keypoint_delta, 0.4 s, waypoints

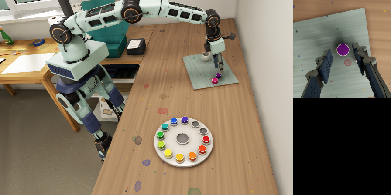R 279 668 900, 19 98 2, 12 -1 -99, 45. Base. Camera 745, -11 67 73, 99 17 0

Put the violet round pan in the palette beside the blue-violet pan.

R501528500501501500501500500
